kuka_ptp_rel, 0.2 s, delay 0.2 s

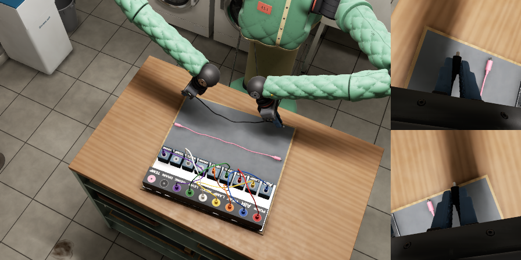R joints 118 39 -125 124 98 -96 -5, 605 -233 155, -9 -50 -86, -99 15 2, 12. L joints 111 33 -120 127 89 -98 8, 586 170 112, 6 55 -84, 98 11 14, 12. Torso joints 661. Base. Camera 1513 183 1541, -47 -19 -86, -37 93 -1

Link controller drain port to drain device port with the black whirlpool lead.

R: PTP_REL {A1 -0.03, A2 2.24, A3 2.47, A4 -3.60, A5 2.15, A6 2.54, A7 -5.98}
R: GRIP(0.2)
L: PTP_REL {A1 -0.36, A2 0.51, A3 2.37, A4 -1.15, A5 -0.66, A6 3.40, A7 4.37}
L: GRIP(0.0)
SET_torso({t1 1.0})
